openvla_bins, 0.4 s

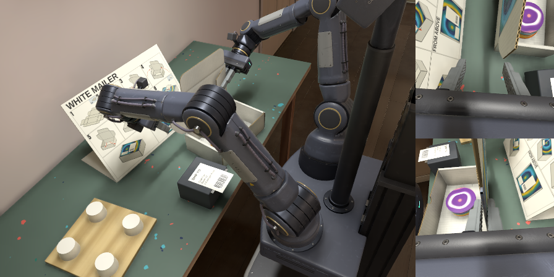R 50 -191 1243, -50 86 -12, -78 -38 50, 8. L -156 -42 1111, 43 25 87, 79 36 -50, 57. Base. Camera 872, -9 -73 -68

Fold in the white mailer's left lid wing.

128 128 128 128 128 128 12 158 123 125 136 132 123 133 128 128 128
